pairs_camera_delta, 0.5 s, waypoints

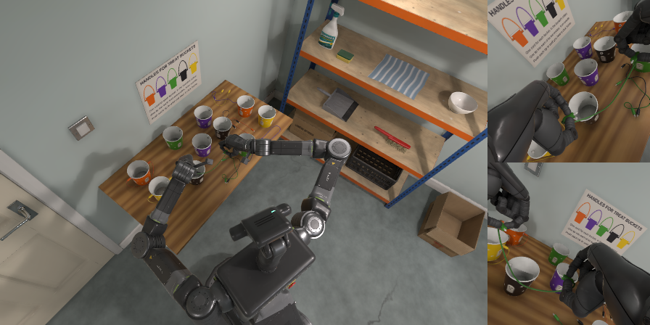R -91 -51 1311, -47 39 79, -72 -69 -8, 0, tips 18 36 107, 19 55 108, 7 45 63, -10 42 56, -22 42 51. L -225 34 1251, 11 45 88, 35 81 -46, 0, tips 18 -35 106, 19 -54 108, 7 -45 62, -10 -43 56, -22 -42 51. Base. Camera 2143, 7 -52 -85

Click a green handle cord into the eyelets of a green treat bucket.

R: position x=-1 y=+0 z=+0 rotation rx=+0.1 ry=-0.2 rz=-0.6 thumb thumb_x=+2 thumb_y=+14 thumb_z=-8 index index_x=+2 index_y=-14 index_z=-9 middle middle_x=+0 middle_y=+0 middle_z=+1 ring ring_x=+0 ring_y=-1 ring_z=+0 little little_x=+1 little_y=+0 little_z=+0 | L: position x=+1 y=+0 z=-1 rotation rx=-0.2 ry=+0.0 rz=+0.2 thumb thumb_x=+1 thumb_y=-12 thumb_z=-6 index index_x=+3 index_y=+15 index_z=-11 middle middle_x=+0 middle_y=+0 middle_z=+1 ring ring_x=+0 ring_y=+0 ring_z=+0 little little_x=+1 little_y=+1 little_z=+1 | base forward=+61 left=-52 turn_left=+0.0
